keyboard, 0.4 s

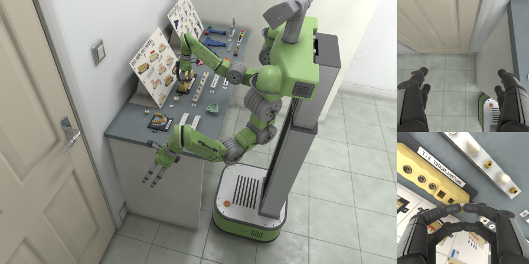R -57 1011 1397, -11 99 -5, 43 0 -90, 2, tips 18 -10 131, 18 9 131, -18 6 130, -18 -6 130. L -139 959 729, -44 89 12, 27 0 96, 126, tips 18 74 147, 18 -74 147, -18 -74 147, -18 74 147. Base. Camera 1085, 2 71 70, 100 -3 0

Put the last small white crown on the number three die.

R> a40 s79 e7 x2
